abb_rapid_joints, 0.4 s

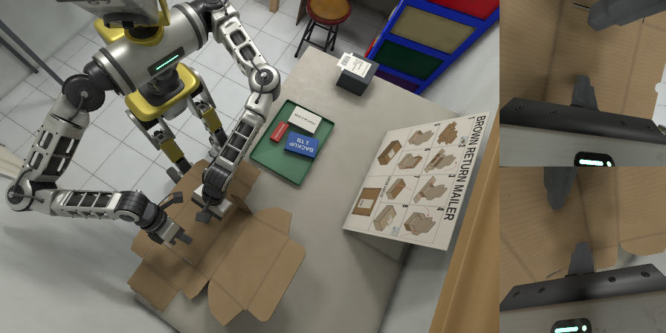R joints 40 66 -41 119 -123 68 -58, 483 -277 924, 56 15 -82, 80 18 58, 0. L joints 87 -8 -102 65 -86 50 -5, 465 -198 882, 11 -46 -88, -97 -22 0, 0. Torso joints 393. Base. Camera 646 -188 1702, -25 25 -94, 68 74 1
T_ROB_R: MoveAbsJ [39.5,66.2,-41.5,119.0,-123.1,68.2,-57.7], vmax, fine, tool0;
T_ROB_R: g_MoveTo 0.0;
T_ROB_L: MoveAbsJ [86.6,-8.1,-102.0,64.7,-85.6,50.2,-5.3], vmax, fine, tool0;
T_ROB_L: g_MoveTo 0.0;
Set_torso [392.9];
Set_base [0.0,0.0,0.0];

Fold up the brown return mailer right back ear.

T_ROB_R: MoveAbsJ [50.1,64.6,-39.1,94.6,-104.2,77.1,-82.3], vmax, fine, tool0;
T_ROB_R: g_MoveTo 0.4;
T_ROB_L: MoveAbsJ [84.3,-9.0,-102.9,62.4,-86.2,49.0,-6.7], vmax, fine, tool0;
Set_base [0.2,0.0,0.0];
